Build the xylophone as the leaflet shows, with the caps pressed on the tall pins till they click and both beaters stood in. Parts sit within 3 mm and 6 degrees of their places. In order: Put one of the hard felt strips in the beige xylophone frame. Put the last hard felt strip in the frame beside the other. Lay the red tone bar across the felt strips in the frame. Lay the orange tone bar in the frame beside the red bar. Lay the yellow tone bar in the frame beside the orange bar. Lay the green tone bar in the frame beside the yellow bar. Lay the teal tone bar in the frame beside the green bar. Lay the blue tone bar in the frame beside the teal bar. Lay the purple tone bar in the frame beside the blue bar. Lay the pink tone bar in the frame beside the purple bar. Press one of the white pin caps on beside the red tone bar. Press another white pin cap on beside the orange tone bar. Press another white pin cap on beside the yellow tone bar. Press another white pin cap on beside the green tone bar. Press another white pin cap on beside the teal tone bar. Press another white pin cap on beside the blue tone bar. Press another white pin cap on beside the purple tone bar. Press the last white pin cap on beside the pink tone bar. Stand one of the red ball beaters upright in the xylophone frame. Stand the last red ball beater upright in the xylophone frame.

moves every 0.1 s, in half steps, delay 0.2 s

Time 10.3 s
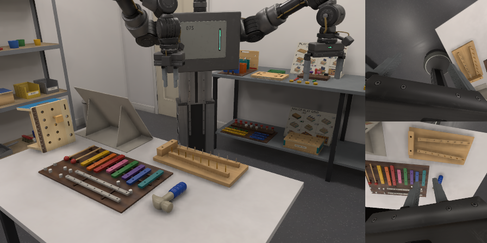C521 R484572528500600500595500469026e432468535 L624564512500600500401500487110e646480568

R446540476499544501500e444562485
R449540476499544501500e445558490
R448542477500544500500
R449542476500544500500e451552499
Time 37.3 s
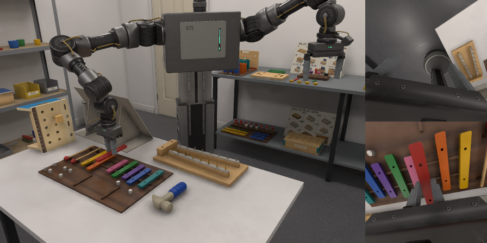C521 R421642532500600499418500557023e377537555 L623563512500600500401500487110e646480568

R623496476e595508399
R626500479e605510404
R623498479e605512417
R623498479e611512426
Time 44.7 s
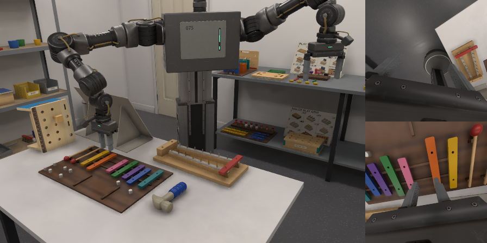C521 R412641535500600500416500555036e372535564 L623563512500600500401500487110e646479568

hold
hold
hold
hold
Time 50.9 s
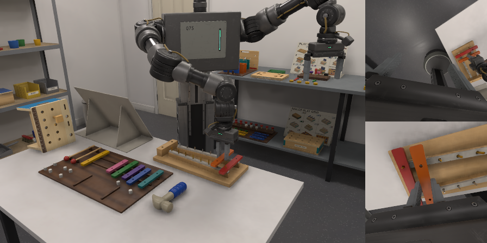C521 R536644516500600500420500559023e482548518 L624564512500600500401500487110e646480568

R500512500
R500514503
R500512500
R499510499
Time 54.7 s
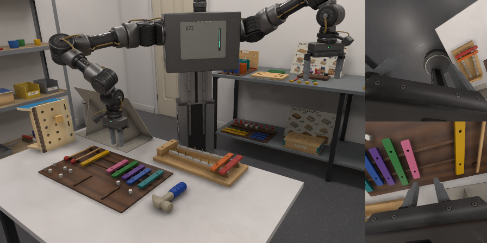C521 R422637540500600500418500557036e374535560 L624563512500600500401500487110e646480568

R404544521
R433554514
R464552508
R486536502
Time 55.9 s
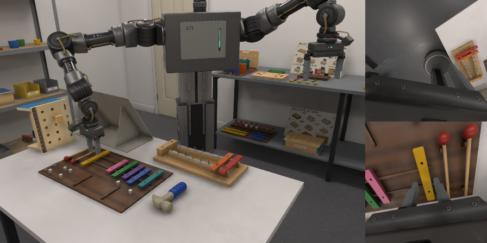C521 R396649546500600500417500556036e366535577 L624563512500600500401500487110e646480568

R500532500e510512478
R500522500e507506483
R500510500
hold
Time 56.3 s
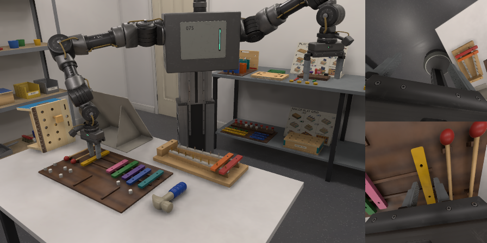C521 R396655546500600500417500556036e368538574 L624563512500600500401500487110e646480568

hold
R500500500500500500464
hold
hold
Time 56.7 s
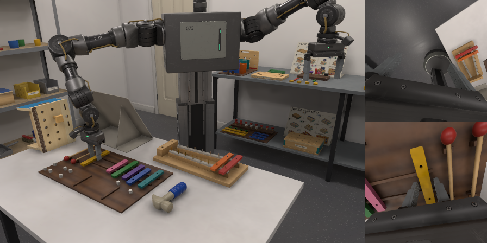C521 R396656546500600500417500556036e368538573 L624563512500600500401500487110e646480568

hold
hold
hold
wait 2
R500480500
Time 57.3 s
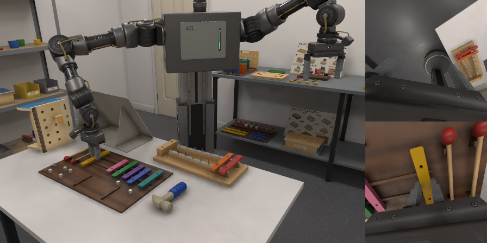C521 R396657546500600500417500556023e368538573 L624563512500600500401500487110e646480568

R504458499
R516428497
R536414495
R566418487
R595436483
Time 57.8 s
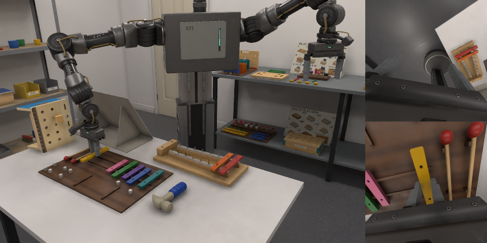C521 R397650546500600500417500556023e367535576 L623563512500600500401500487110e646480568

R616464477501502501500
R625484475e554510383
R628496475
R625498478
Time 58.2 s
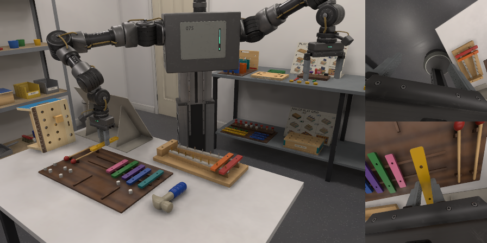C521 R412637543500600499418500557023e369534570 L624563512500600500401500487110e646480568

R626500479
R626500479
R626500476e611516393
R626500476500502497500e620512404
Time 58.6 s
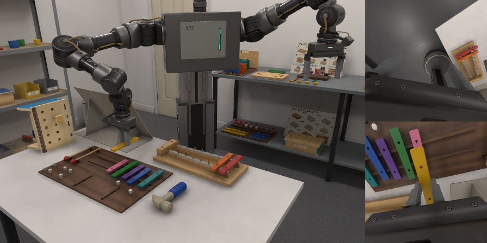C521 R436637538499600500418499557023e384537546 L624564512500600500401500487110e646479568

R626500476
R626500476
R626498479500500500500
R626500479
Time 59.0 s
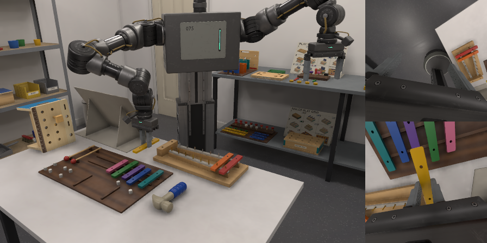C521 R457637534500600500418500558023e406540528 L624564512500600500401500487110e646480568

R625500478
R626500476500502500500
R626498476e630496475
R626498479e634476480
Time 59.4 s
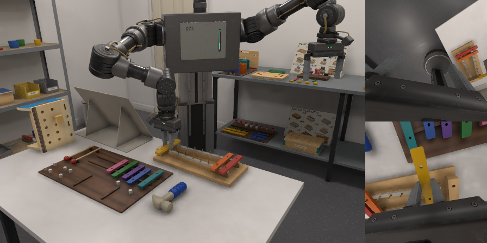C521 R483637530500600500419500558023e430543517 L624563512500600500401500487110e646480568

R626498476e631476488
R625502478499502499500e625492499
R615506478e609508508
R599512482e594512513
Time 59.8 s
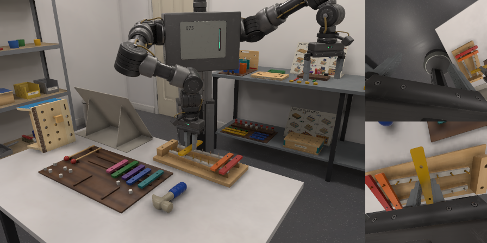C521 R507637525499600500419499559023e455540513 L624564512500600500401500487110e646480568

R569520487
R537524491
R513518497
hold
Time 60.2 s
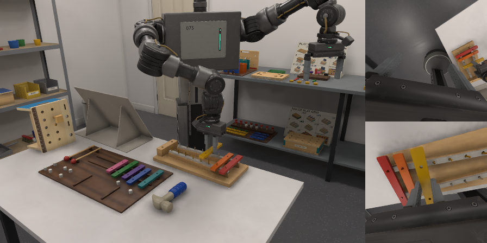C521 R526639522500600500420500560023e473542515 L624564512500600500401500487110e646479568

hold
hold
hold
R500502500
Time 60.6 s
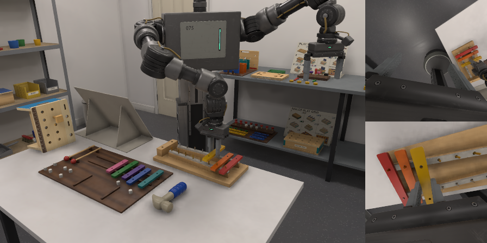C521 R528641522500600500420500560023e475544516 L624563512500600500401500487110e646479568

R500504500
R499508501
R499510501
R500512500
R500514500
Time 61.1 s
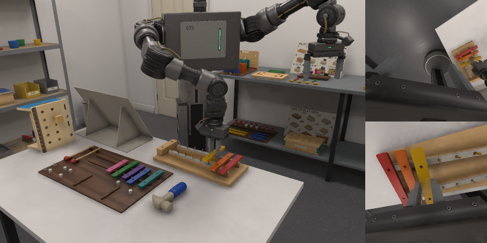C521 R528642522500600500420500559023e475544516 L624564512500600500401500487110e646479568

R500514500
R500512500
R500512500
R500512500
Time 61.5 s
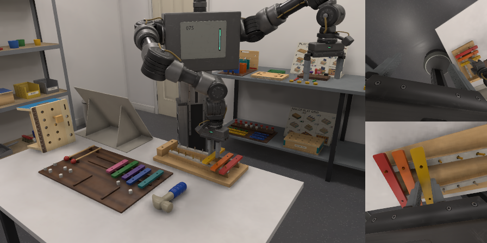C521 R528645522500600500420500560023e475546516 L624564512500600500401500487110e646479568

R499512501
R500512500
R500510500
hold
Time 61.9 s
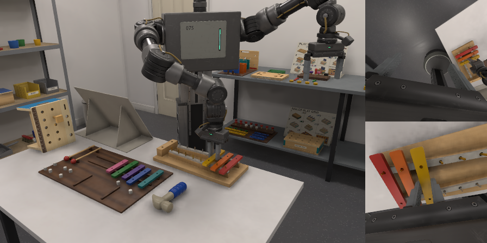C521 R528647521500600500420500560023e475548517 L624564512500600500401500487110e646479568

hold
hold
R499500501500500500510
R499500501500500500507
hold
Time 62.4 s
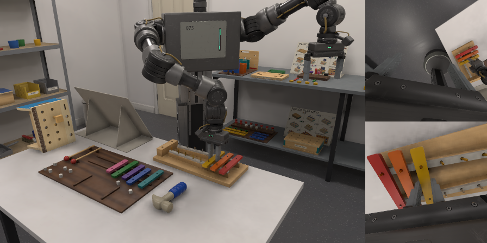C521 R528648521500600500420500559023e476549517 L624564512500600500401500487110e646479568

hold
R500490500
R500474500
R486456499500500500506
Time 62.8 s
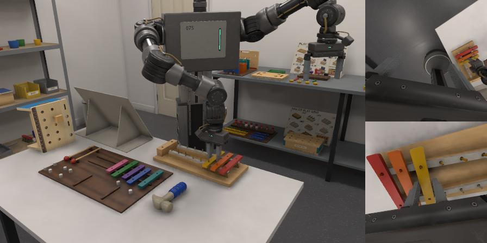C521 R528648522500600500420500559030e475549517 L624564512500600500401500487110e646479568

R459446499
R426452499
R400468498500498500500e406468485
R383484497e392474489
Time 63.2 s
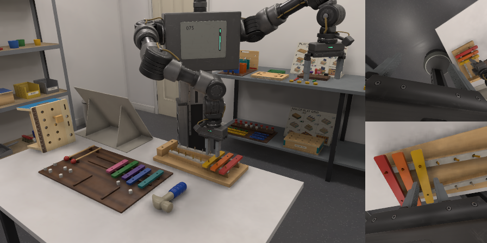C521 R527643522500600500420500559035e472544515 L624564512500600500401500487110e646479568

R377494497
R378498498
R381500499501498501500
R380500497
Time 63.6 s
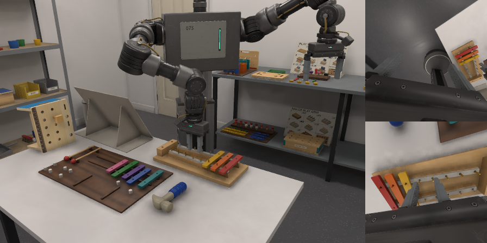C521 R505637521500600499419501559036e452539513 L624564512500600500401500487110e646480568

R380500497
R380500497e385484533
R380500497500498500500
R380500497
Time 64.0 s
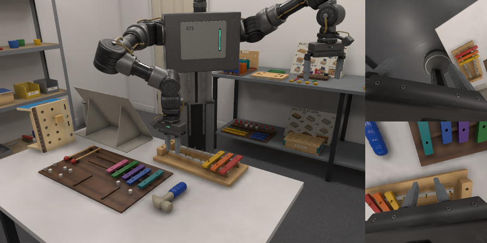C521 R483637520500600500419500558036e430538516 L624564512500600500401500487110e646480568

R381500499
R381504499
R383510497500498500500e404490564
R391526498e421498559
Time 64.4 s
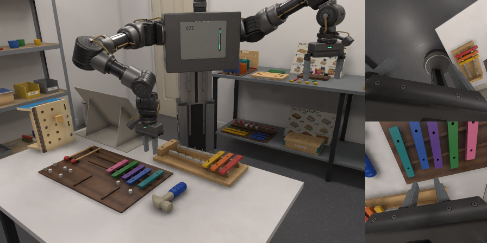C521 R460637520500600500418500557036e409535525 L624564512500600500401500487110e646480568

R408544496
R435554499
R465552499
R489536499
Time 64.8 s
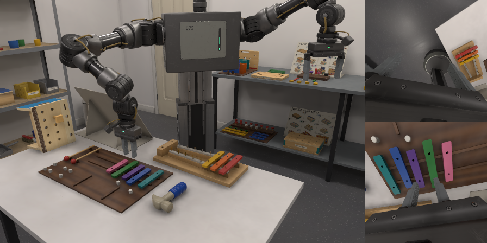C521 R440641519500600500418500557036e393535536 L623563512500600500401500487110e646479568

hold
hold
hold
hold
